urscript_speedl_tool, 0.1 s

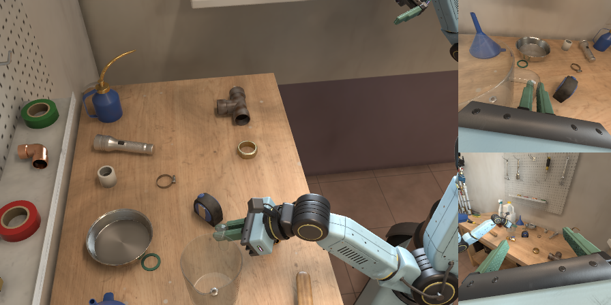R 370 554 1013, -82 7 -57, -56 -35 75, 110. L -27 820 528, -85 50 17, 21 4 98, 9. Camera 913, -1 73 68, 100 1 0

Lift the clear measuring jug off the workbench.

speedl(in_tool([0.000, 0.000, 0.000, 0.00, 0.00, 0.00]), a=5) # right
rq_move(0) # right
speedl(in_tool([0.035, -0.002, -0.020, 0.00, 0.00, 0.00]), a=5) # left
rq_move(254) # left
